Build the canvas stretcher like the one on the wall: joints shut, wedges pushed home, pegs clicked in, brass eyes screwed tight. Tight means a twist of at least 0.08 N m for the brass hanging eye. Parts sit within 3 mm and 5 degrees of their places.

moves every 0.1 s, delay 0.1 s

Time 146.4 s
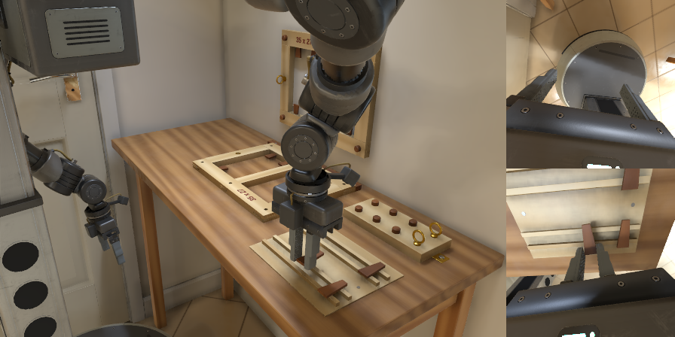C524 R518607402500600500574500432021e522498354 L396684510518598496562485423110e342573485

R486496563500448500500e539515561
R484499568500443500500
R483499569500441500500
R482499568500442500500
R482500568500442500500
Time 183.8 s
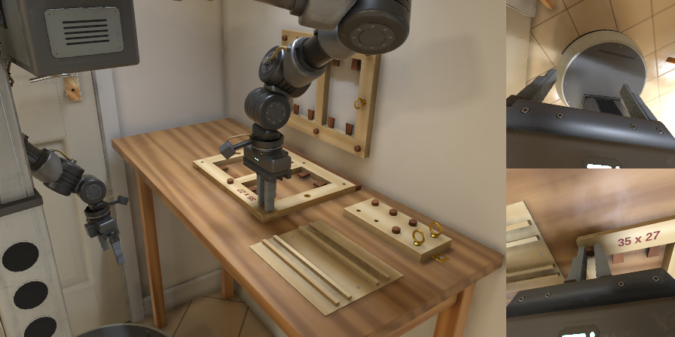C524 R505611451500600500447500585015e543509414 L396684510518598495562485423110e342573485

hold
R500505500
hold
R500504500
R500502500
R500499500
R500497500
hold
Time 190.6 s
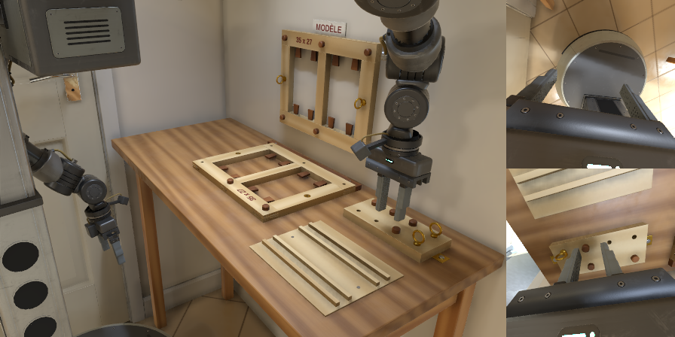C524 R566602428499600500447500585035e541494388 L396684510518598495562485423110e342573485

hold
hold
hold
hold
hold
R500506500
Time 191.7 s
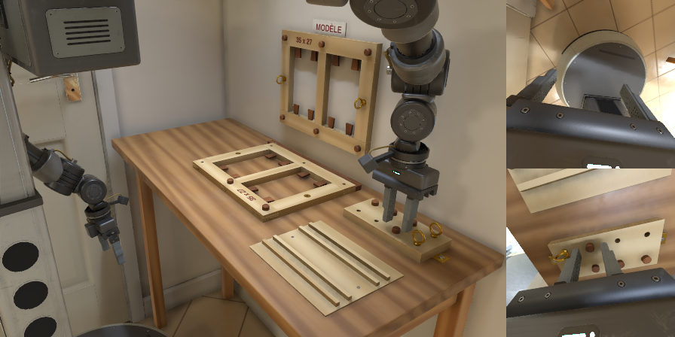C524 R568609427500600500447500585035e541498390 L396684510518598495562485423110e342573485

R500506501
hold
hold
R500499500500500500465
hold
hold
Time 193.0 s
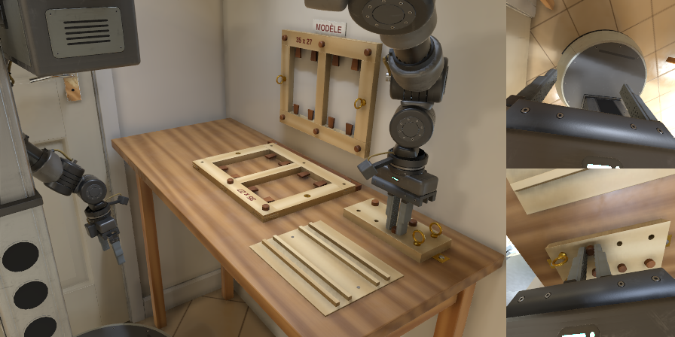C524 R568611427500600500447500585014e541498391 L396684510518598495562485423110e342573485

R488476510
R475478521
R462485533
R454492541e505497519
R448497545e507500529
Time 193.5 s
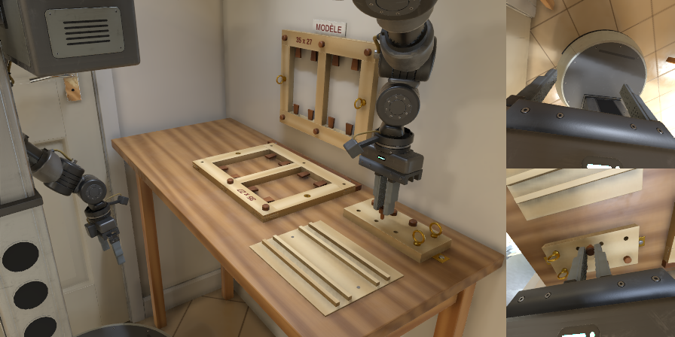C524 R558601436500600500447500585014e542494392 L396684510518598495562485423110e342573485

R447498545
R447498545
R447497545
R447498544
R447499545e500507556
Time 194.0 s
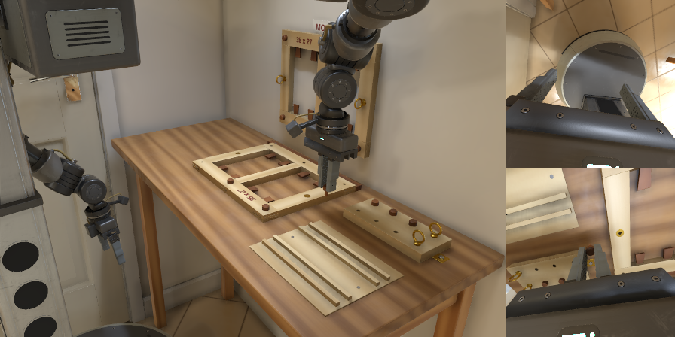C524 R533600457500600500447500585014e544497411 L396684510518598495562485423110e341573485

R448500545e497507560
R447500545e492509564
R447501544e488511563
R447500545e482511566
R449502544e477511565
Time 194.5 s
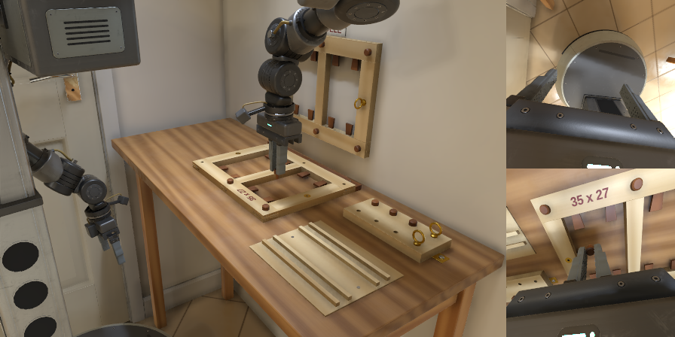C524 R508600479500600500447500585014e540501441 L396684510518598495562485423110e342573485

R447502545e473510564
R448502545e468509562
R448503545e464509559
R448503544
R449503543
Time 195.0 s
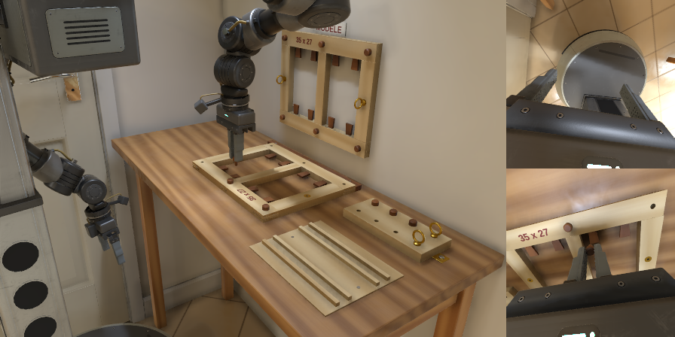C524 R483602501500600500447500585014e524506471 L396684510518598495562485423110e342573485

R455502537
R463503531
R475504521
R486505513
R495504505
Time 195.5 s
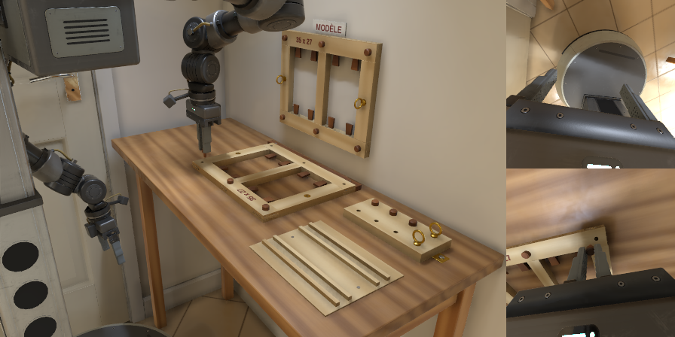C524 R465603516500600500447500585014e510509485 L396684510518598495562485423110e342573485

hold
hold
hold
R500504500
R500508500
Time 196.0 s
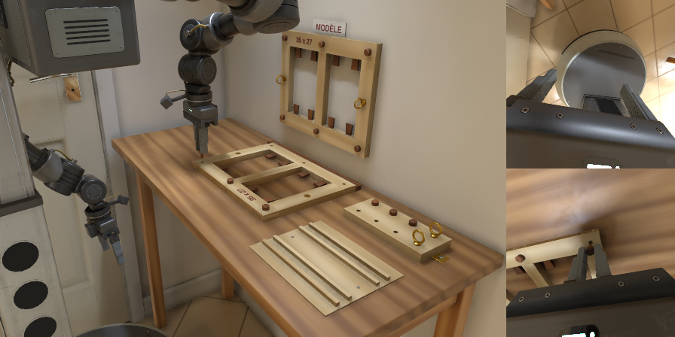C524 R464604517500600500447500585014e509510486 L396684510518598495562485423110e342573485

R499509500
R499507501
R500506501
R500507500
R500507500
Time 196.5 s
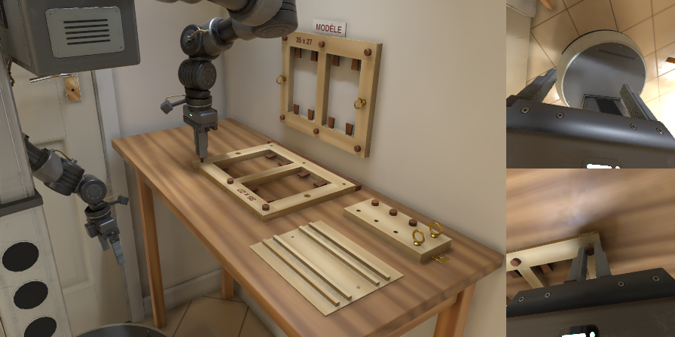C524 R464608517500600500447500585014e509513485 L396684510518598495562485423110e342573485

R500507500
R500507500
R500508500
R500508500
R500507500
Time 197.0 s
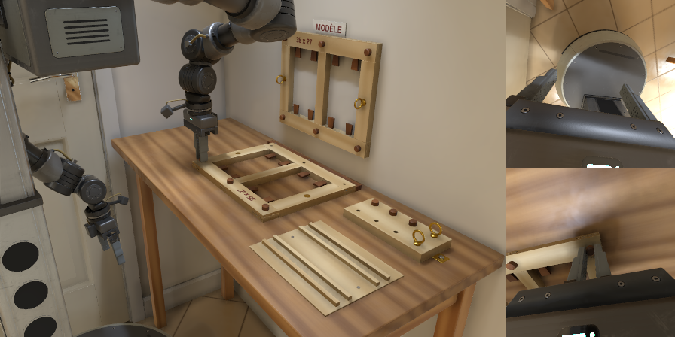C524 R464610517500600500447500585014e508515485 L396684510518598495562485423110e342573485

R500505500
hold
hold
R500502500500500500517
R500500500500500500521
hold
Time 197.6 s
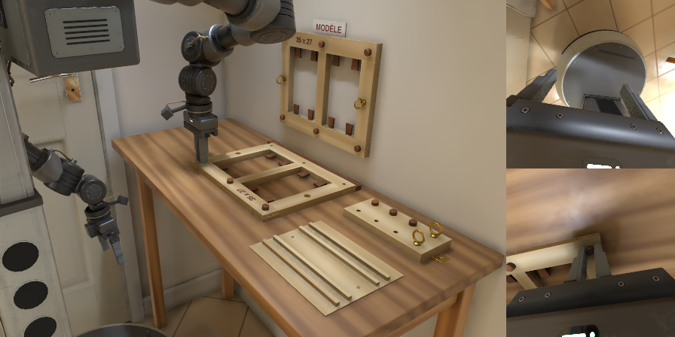C524 R464611517500600500447500585024e508515485 L396684510518598495562485423110e342573485

hold
hold
R500498500
R500490500
R502481499500502500500
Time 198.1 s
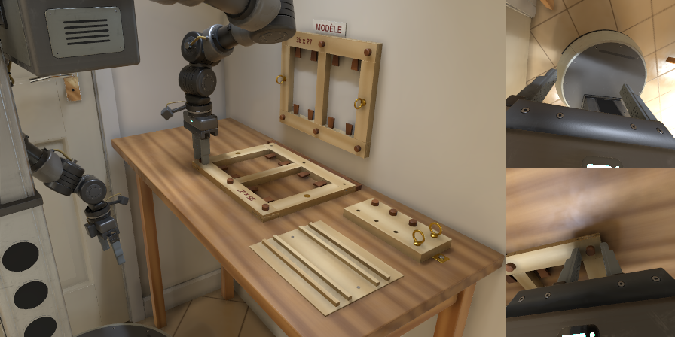C524 R464611517500600500447500585035e508514485 L396684510518598495562485423110e342573485

R511477493501510501500
R523480485501521503500e529487478
R539487476501534504500
R550492469501545506500
R556496465501551507500
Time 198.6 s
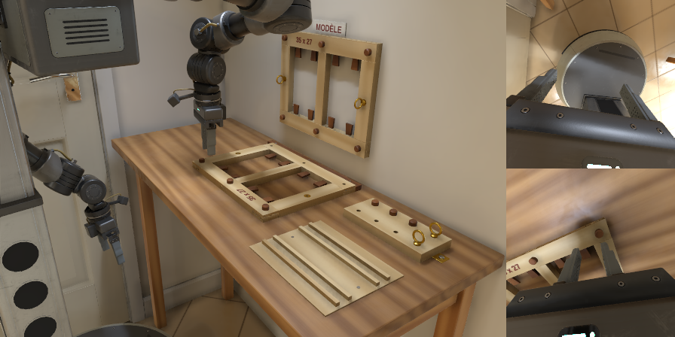C524 R474602511497600502477497597035e523510472 L396684510518598495562485423110e342573485

R558497464501552507500
R558497465502552506500
R559497466503553506500e530499422
R559498466503553505500e524497422
R559499466504552505500e516496425
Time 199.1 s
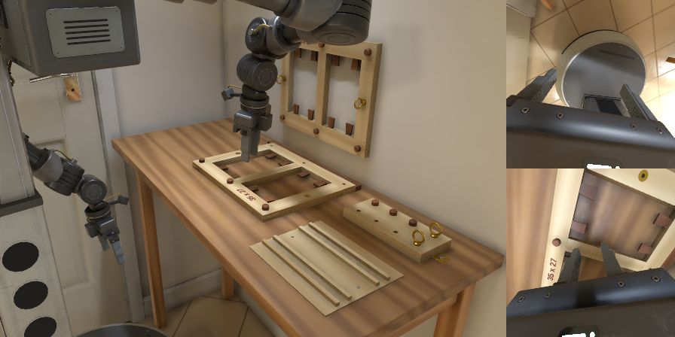C524 R502600494491599512560496580035e540510435 L396684510518598495562485423110e341573485

R559499466505552503500
R561499466505552502500
R561501465505553501500
R562502465506553501500
R562502465506552500500
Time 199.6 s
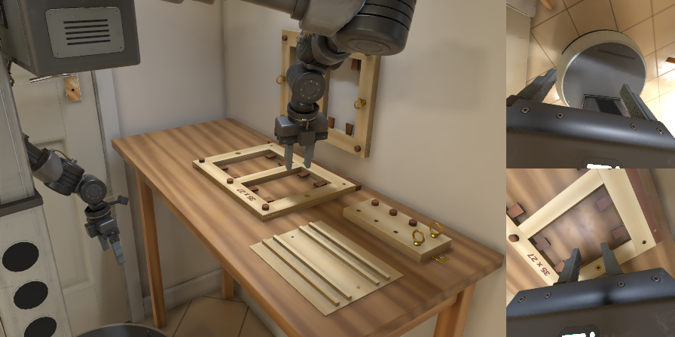C524 R531600477503597523600496504035e541510403 L396684510518598495562485423110e342573485

R561502465506551499500e494496461
R557502467506548498500
R550502471505543498500
R541501475504535499500
R533501480503528499500
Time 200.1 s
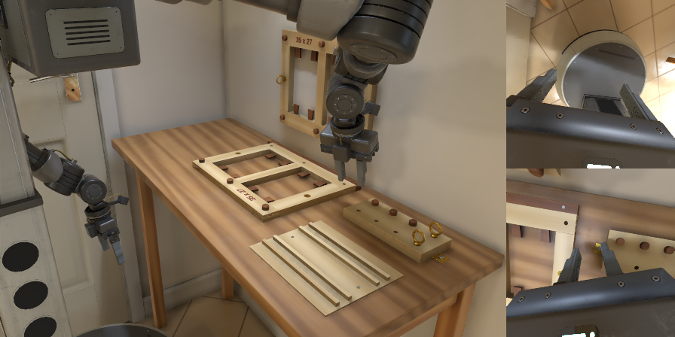C524 R558601461523595522573498431035e539509389 L396684510518598495562485423110e341573485

R523501486503519499500
R515501491502513499500
R507500495
hold
hold
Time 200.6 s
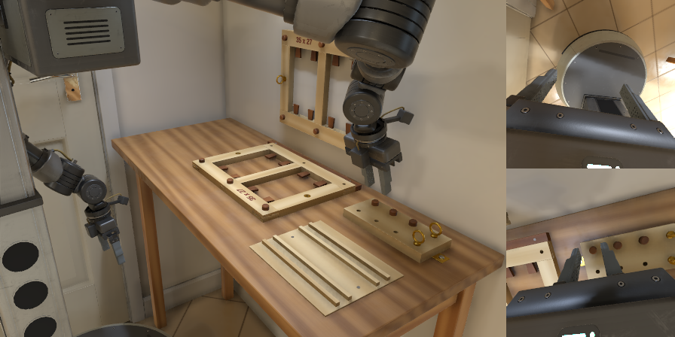C524 R567602455529594519553501415035e538509387 L396684510518598495562485423110e341573485

R499500501500500500500
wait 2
R500506500
R500512500
R500516499499500500500
R501515500
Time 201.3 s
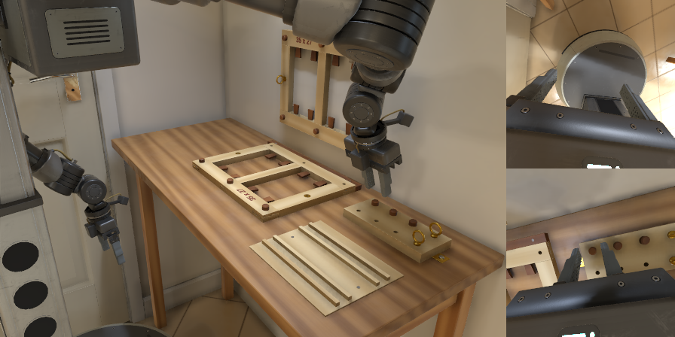C524 R566605456529594519553501415035e538511388 L396684510518598495562485423110e341573485

R500514500
R500511500
R500506500
hold
hold
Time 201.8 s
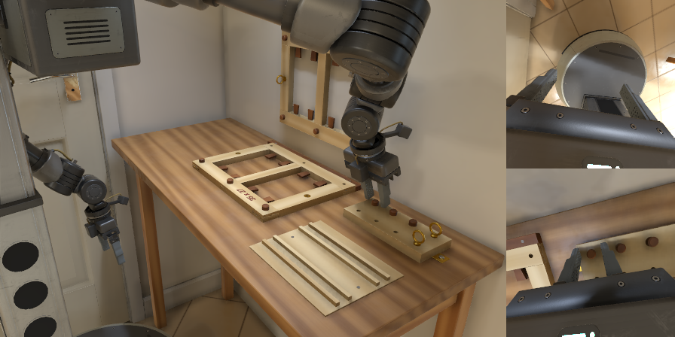C524 R567610455529594518553500415035e537514389 L396684510518598495562485423110e341573485

R500500500500500500465
hold
hold
hold
hold
hold
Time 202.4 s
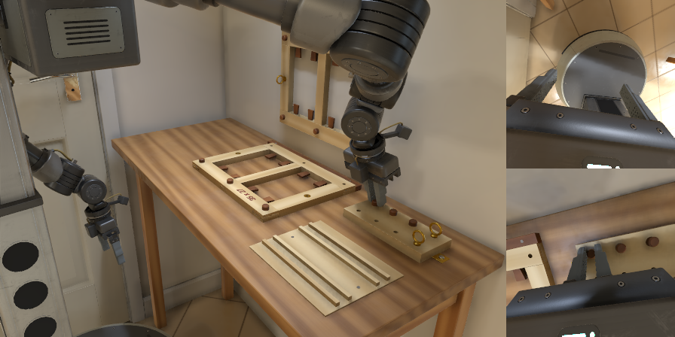C524 R567610455529594518553500415014e537514389 L396684510518598495562485423110e342573485

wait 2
R500490500e502492499
R498481502e503488498
R493475512e505487505
R486478526
R478483542
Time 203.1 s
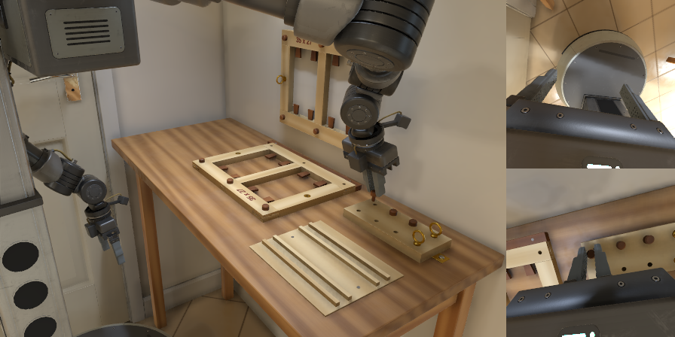C524 R564602459529594518553500415014e539510391 L396684510518598495562485423110e342573485

R472491553
R468496559
R468498560e503509560
R467499559e500506563
R467501558
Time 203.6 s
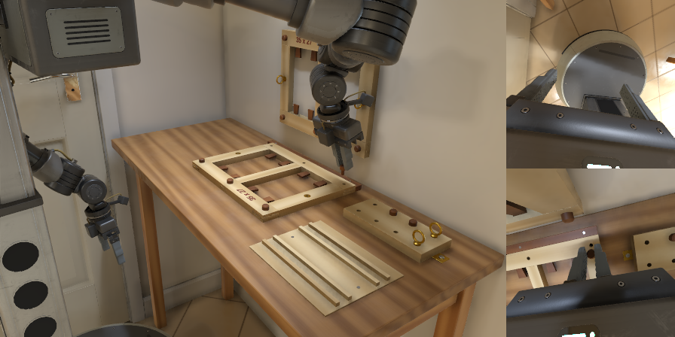C524 R550600486529594518553500415014e541514417 L396684510518598495562485423110e342573485

R468503557
R469505555
R473505549
R478505540e486505543
R485505527
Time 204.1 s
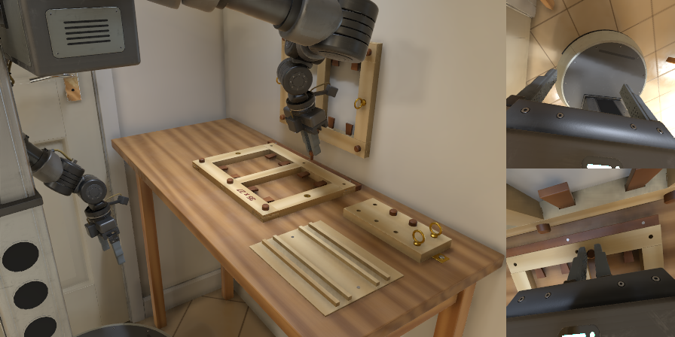C524 R537602511529594518553500415014e535518443 L396684510518598495562485423110e341573485

R491506516
R496505506
R499502502
hold
hold
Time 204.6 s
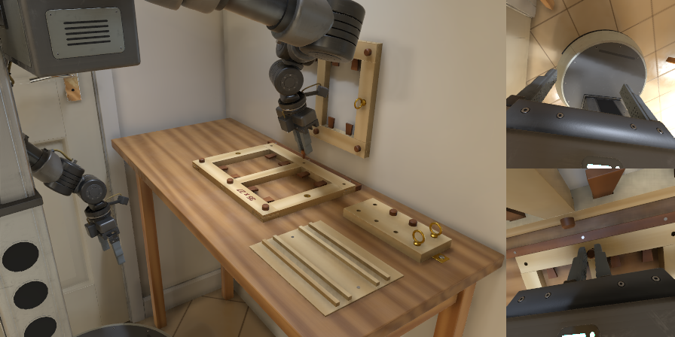C524 R534603515529594518553500415014e533519448 L396684510518598495562485423110e341573485

hold
R500505499
R501509499
R500510499
R500506501
R500505500
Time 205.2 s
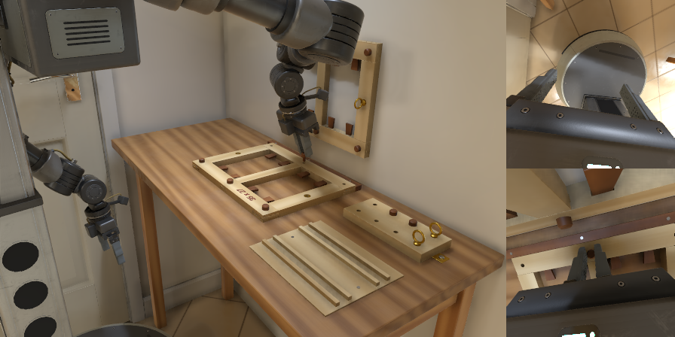C524 R535606515529594518553500415014e533521448 L396684510518598495562485423110e341573485

R500506500
R500507500
R500507500
R500508500
R500509500
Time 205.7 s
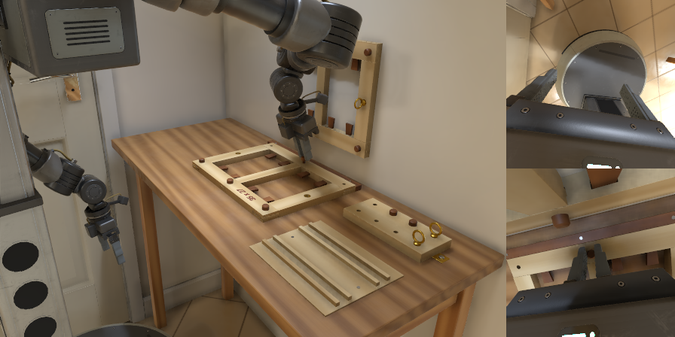C524 R535609515529594518553500415014e532522448 L396684510518598495562485423110e341573485

R500509500
R501509501
hold
hold
hold
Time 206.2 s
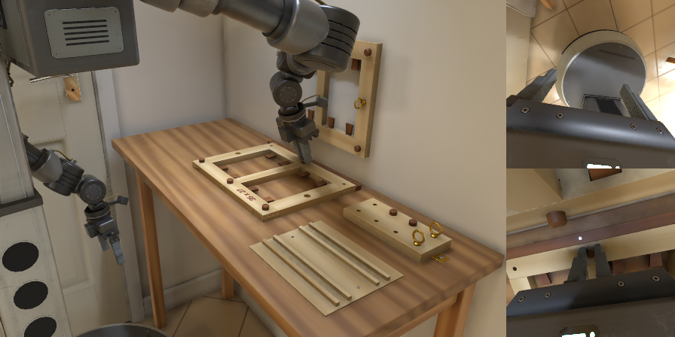C524 R535610515529594518553500415014e532523448 L396684510518598495562485423110e341573485

R500503500500500500517
R500501500500500500521
R500500500
R500500500
hold
R500498500
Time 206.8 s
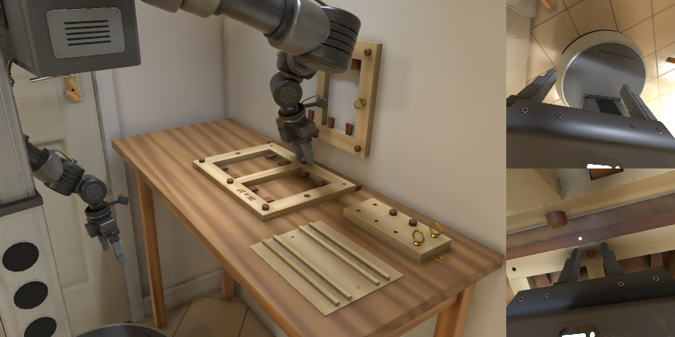C524 R535611515529594518553500415035e532523448 L396684510518598495562485423110e341573485

R500491500
R501482498
R507477488e511484488
R514478475e515483475
R522485460e518486458
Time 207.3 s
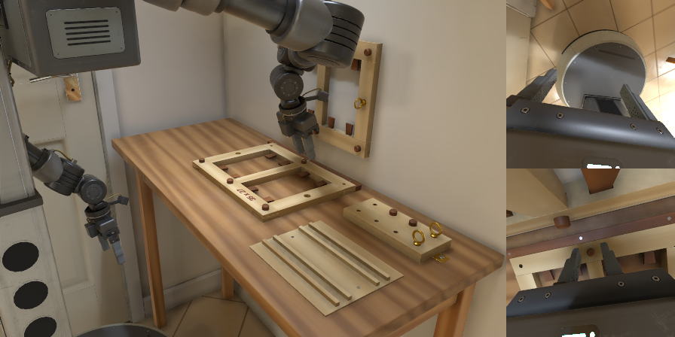C524 R536604513529594518553500415035e535518443 L396684510518598495562485423110e341573485

R528490449e517489446
R531496443e515491439
R532496443e511490438
R532498443e507490437
R532498443e502491439
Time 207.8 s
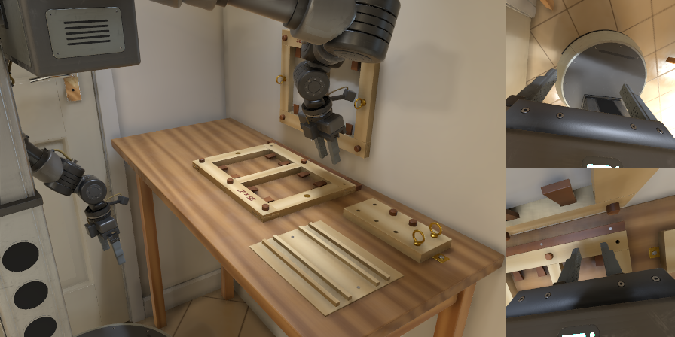C524 R550600488529594518553500415035e541513416 L396684510518598495562485423110e341573485

R531501442e498491441
R532502442e495491443
R532503443e493490447
R530504446e491491453
R526503453e491491461
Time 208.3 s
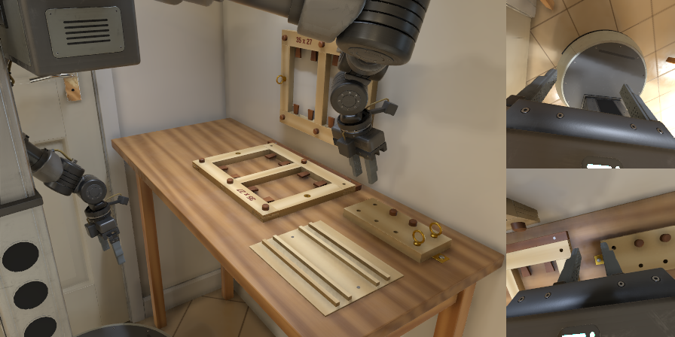C524 R565601460529594518553500415035e539509390 L396684510518598495562485423110e341573485

R522503461
R515502473
R510501482
R505500491
hold
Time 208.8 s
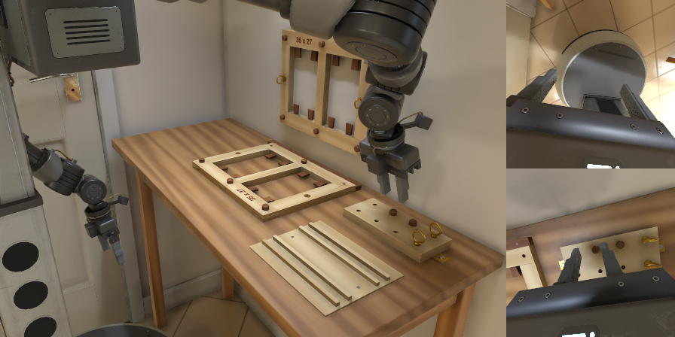C524 R573602445529594518553500415035e536507380 L396684510518598495562485423110e342573485

hold
hold
R500506500
R500512500
R500516500
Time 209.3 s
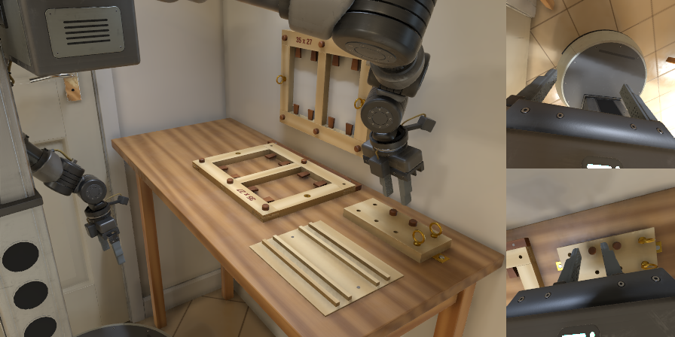C524 R573604445529594518553500415035e536508381 L396684510518598495562485423110e342573485

R500516501
R499514500
R499511500
R500506500
hold
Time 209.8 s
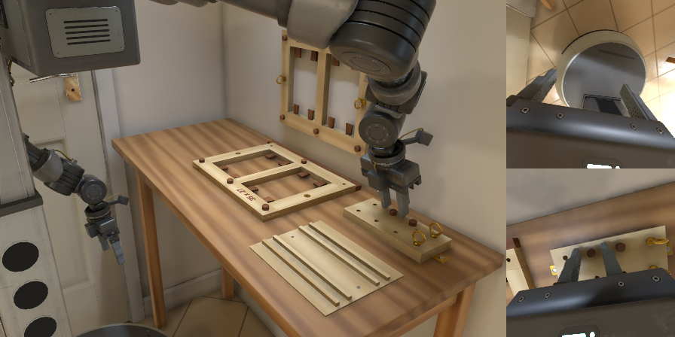C524 R573610445529594518553500415035e536511382 L396684510518598495562485423110e342573485

hold
hold
R500499500501500500465
hold
hold
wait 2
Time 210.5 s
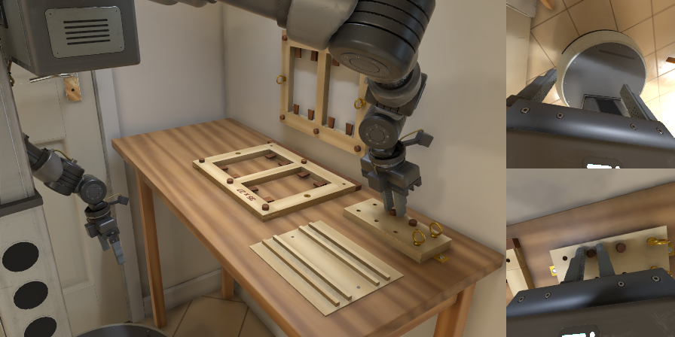C524 R573610445529594519553501415015e536511382 L396684510518598495562485423110e342573485

hold
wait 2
R500491500
R499482502
R494476513
R487478526e508491516
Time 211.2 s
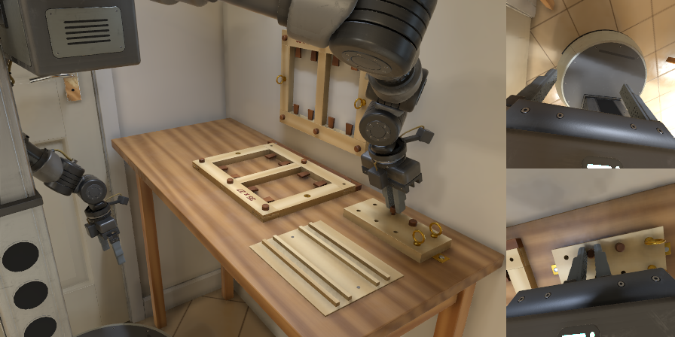C524 R573606445529594519553500415014e536509381 L396684510518598495562485423110e342573485

R479484543e511498531
R475491552499500500500
R471499558
R472502557
R475505550
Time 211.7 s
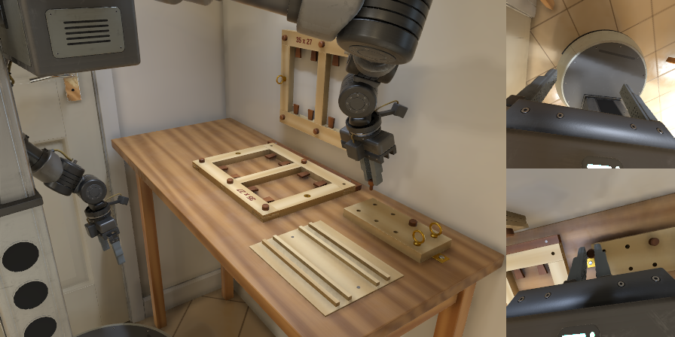C524 R563600467529594518553500415014e541511400 L396684510518598495562485423110e342573485

R480505541e502508541
R486506527
R492506516
R496505506
hold
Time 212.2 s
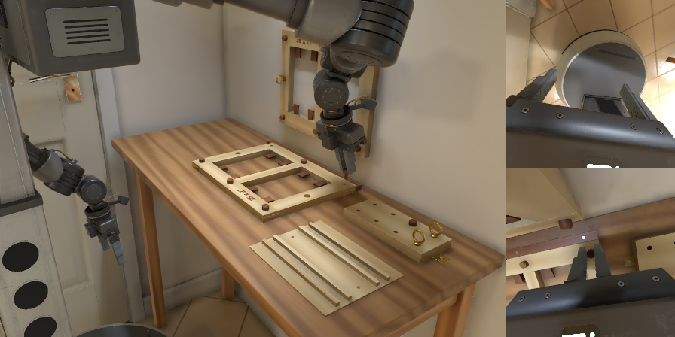C524 R555603482529594518553500415014e541515413 L396684510518598495562485423110e342573485

hold
hold
R500504500
R499508500
R499509499
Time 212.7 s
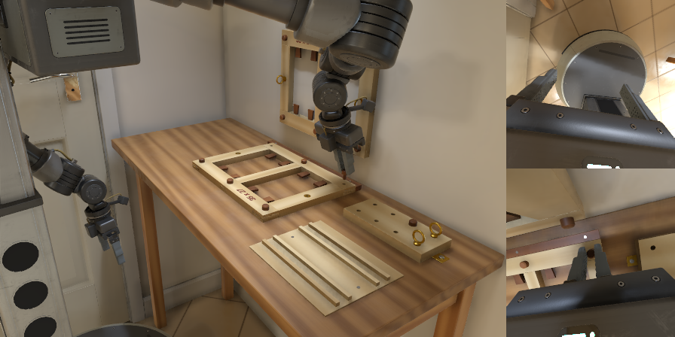C524 R555604482529594518553500415014e541516413 L396684510518598495562485423110e342573485

R500506500
R500505500
R500506500
R500507500
R500507500
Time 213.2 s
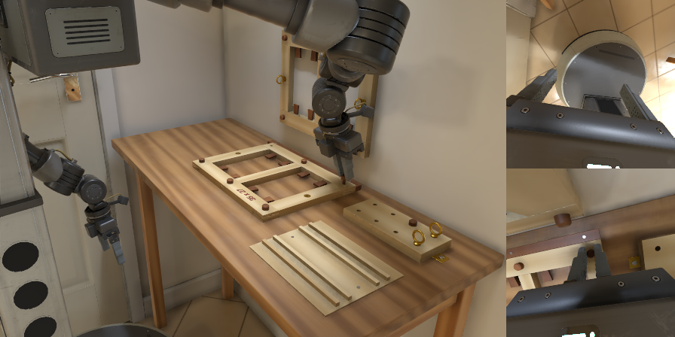C524 R555608482529594518553500415014e540517413 L396684510518598495562485423110e342573485

R500508500
R500508500
R500508500
R501508500
R501507500
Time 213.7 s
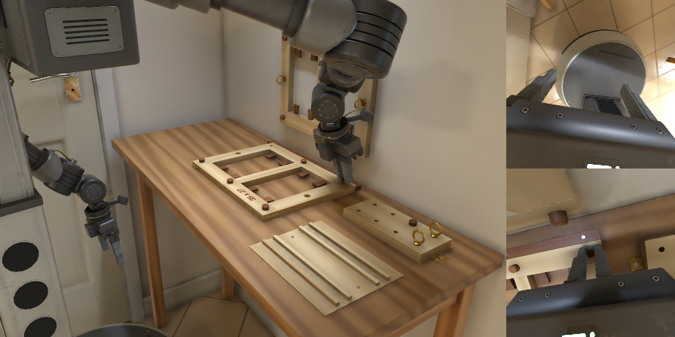C524 R555610482530594518553500415014e539519413 L396684510518598495562485423110e342573485

hold
R500505500
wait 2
R500503500500500501517
R500501499500500501521
R500500500
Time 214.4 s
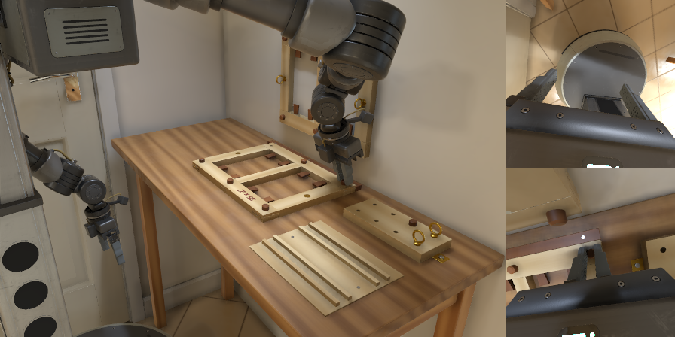C524 R555611482529594519553500415025e539519413 L396684510518598495562485423110e342573485

hold
hold
R500498500
R500491500
R501483498
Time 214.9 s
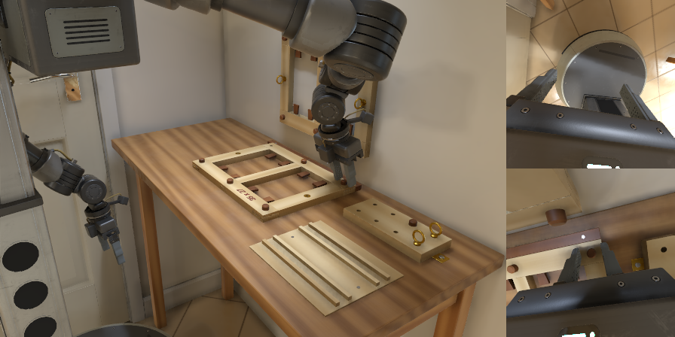C524 R555610482529594519553500415035e540519413 L396684510518598495562485423110e342573485

R506477488
R513477476e505480476
R521482460
R527489449
R530495442
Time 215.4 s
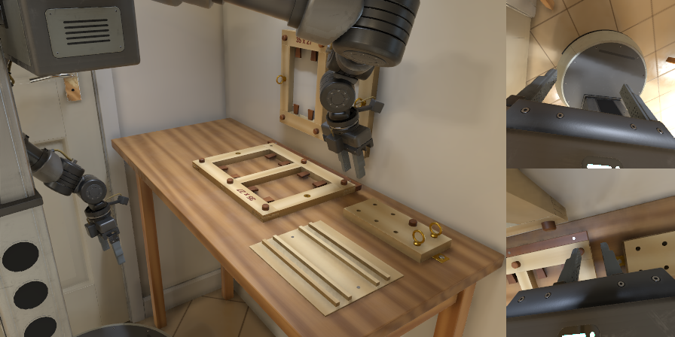C524 R560601472529594518553500415035e541511399 L396684510518598495562485423110e342573485

R530498442
R529501444
R528503447
R525504453e491491471
R521504461
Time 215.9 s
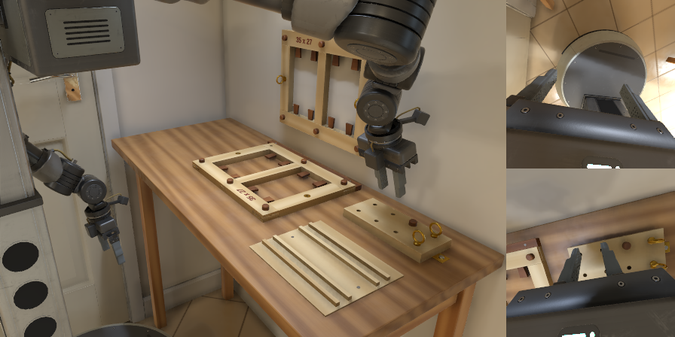C524 R574601445529594519553501415035e536507379 L396684510518598495562485423110e341573485

R515502472
R509501482
R504500492
R502500497
hold
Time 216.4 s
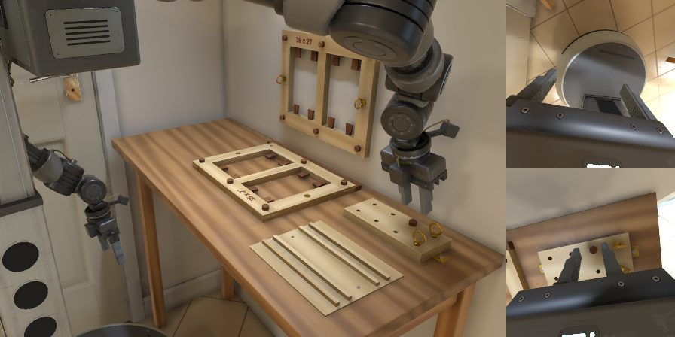C524 R580602434529594519553501415035e534505374 L396684510518598495562485423110e341573485

hold
hold
R500506500
R500512500
R500516500
R500516500
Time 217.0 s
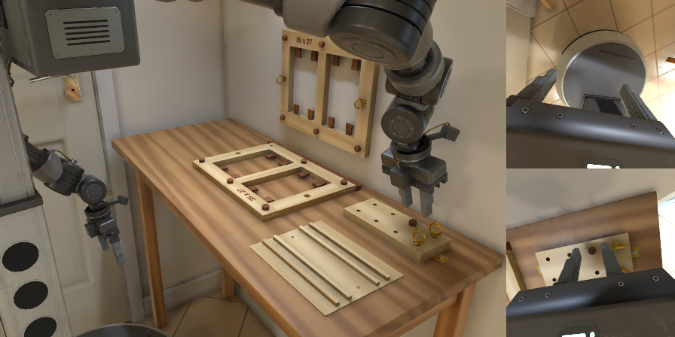C524 R580605434529594518553500415035e534507375 L396684510518598495562485423110e341573485

R500514501
R500511500
hold
R499502500
hold
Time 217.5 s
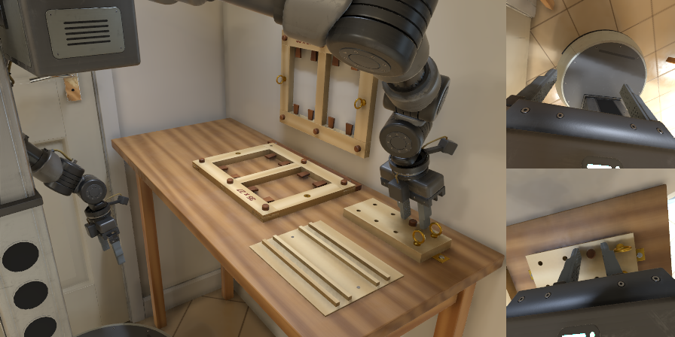C524 R580610434529594519553500415035e534509377 L396684510518598495562485423110e341573485

R500500500499501500465
hold
R500500500500500500500
hold
hold
